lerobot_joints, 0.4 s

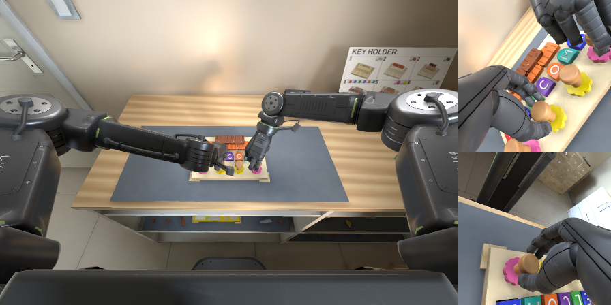R joints 89 30 -111 84 130 -75 -107, 445 -97 69, 0 0 -100, -85 52 1, 29, tips 12 19 105, 20 60 105, 5 61 105, -8 33 56, -18 33 50. L joints 87 32 -112 123 35 -68 91, 444 31 71, 0 0 -100, -95 31 0, 30, tips 12 -18 105, 20 -61 106, 6 -60 105, -8 -34 55, -18 -33 50. Torso joints 729. Base. Head 0 54. Camera 128 0 570, 59 0 -81, 0 -100 0
{"right_j1.pos": 88.8, "right_j2.pos": 30.1, "right_j3.pos": -111.0, "right_j4.pos": 84.3, "right_j5.pos": 129.7, "right_j6.pos": -75.3, "right_j7.pos": -106.9, "right_grip.pos": 36, "right_thumb_x.pos": 12.3, "right_thumb_y.pos": 18.6, "right_thumb_z.pos": 104.6, "right_index_x.pos": 19.6, "right_index_y.pos": 60.0, "right_index_z.pos": 105.5, "right_middle_x.pos": 4.7, "right_middle_y.pos": 60.6, "right_middle_z.pos": 105.1, "right_ring_x.pos": -8.2, "right_ring_y.pos": 33.3, "right_ring_z.pos": 55.5, "right_little_x.pos": -18.2, "right_little_y.pos": 32.5, "right_little_z.pos": 49.5, "left_j1.pos": 87.2, "left_j2.pos": 31.9, "left_j3.pos": -111.6, "left_j4.pos": 123.3, "left_j5.pos": 35.3, "left_j6.pos": -67.7, "left_j7.pos": 90.6, "left_grip.pos": 37, "left_thumb_x.pos": 12.2, "left_thumb_y.pos": -18.2, "left_thumb_z.pos": 104.6, "left_index_x.pos": 20.0, "left_index_y.pos": -60.6, "left_index_z.pos": 105.5, "left_middle_x.pos": 5.6, "left_middle_y.pos": -60.3, "left_middle_z.pos": 105.0, "left_ring_x.pos": -8.2, "left_ring_y.pos": -33.8, "left_ring_z.pos": 55.4, "left_little_x.pos": -18.3, "left_little_y.pos": -32.6, "left_little_z.pos": 49.6, "t1.pos": 729.3, "forward.pos": 0.0, "left.pos": 0.0, "turn_left.pos": 0.0, "pan.pos": 0.1, "tilt.pos": 53.9}

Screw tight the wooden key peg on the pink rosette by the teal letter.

{"right_j1.pos": 89.2, "right_j2.pos": 29.6, "right_j3.pos": -111.4, "right_j4.pos": 84.1, "right_j5.pos": 129.6, "right_j6.pos": -76.1, "right_j7.pos": -107.7, "right_grip.pos": 36, "right_thumb_x.pos": 12.2, "right_thumb_y.pos": 18.7, "right_thumb_z.pos": 104.6, "right_index_x.pos": 19.6, "right_index_y.pos": 60.0, "right_index_z.pos": 105.5, "right_middle_x.pos": 4.8, "right_middle_y.pos": 60.6, "right_middle_z.pos": 105.8, "right_ring_x.pos": -8.2, "right_ring_y.pos": 33.3, "right_ring_z.pos": 55.6, "right_little_x.pos": -17.8, "right_little_y.pos": 32.6, "right_little_z.pos": 49.4, "left_j1.pos": 86.9, "left_j2.pos": 31.4, "left_j3.pos": -111.5, "left_j4.pos": 123.2, "left_j5.pos": 35.1, "left_j6.pos": -69.1, "left_j7.pos": 92.0, "left_grip.pos": 36, "left_thumb_x.pos": 12.3, "left_thumb_y.pos": -18.1, "left_thumb_z.pos": 104.6, "left_index_x.pos": 20.0, "left_index_y.pos": -60.6, "left_index_z.pos": 105.5, "left_middle_x.pos": 5.6, "left_middle_y.pos": -60.1, "left_middle_z.pos": 105.0, "left_ring_x.pos": -8.2, "left_ring_y.pos": -33.9, "left_ring_z.pos": 55.9, "left_little_x.pos": -18.2, "left_little_y.pos": -33.3, "left_little_z.pos": 49.0, "t1.pos": 729.3, "forward.pos": 0.0, "left.pos": 0.0, "turn_left.pos": 0.0, "pan.pos": 0.1, "tilt.pos": 53.9}
